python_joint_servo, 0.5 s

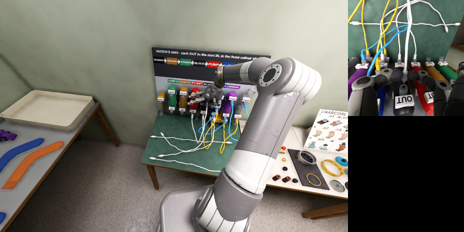R joints 44 40 34 91 -30 54 -96, 674 -171 1048, 19 12 -97, 28 94 18, 8, tips 0 -19 157, 30 126 156, 0 12 160, -30 126 156. Torso joints 844. Base. Head -8 48. Camera 18 146 1712, 66 -9 -74, -14 -99 0
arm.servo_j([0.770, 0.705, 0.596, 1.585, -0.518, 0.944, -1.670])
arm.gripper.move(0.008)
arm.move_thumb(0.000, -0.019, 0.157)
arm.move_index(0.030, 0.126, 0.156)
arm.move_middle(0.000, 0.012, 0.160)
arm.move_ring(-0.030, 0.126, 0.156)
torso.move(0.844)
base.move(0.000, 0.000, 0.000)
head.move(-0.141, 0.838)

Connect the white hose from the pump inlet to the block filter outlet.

arm.servo_j([0.763, 0.715, 0.593, 1.560, -0.519, 0.940, -1.663])
arm.gripper.move(0.000)
arm.move_thumb(0.000, -0.010, 0.152)
arm.move_index(0.030, 0.126, 0.155)
arm.move_middle(0.000, -0.001, 0.152)
arm.move_ring(-0.030, 0.125, 0.157)
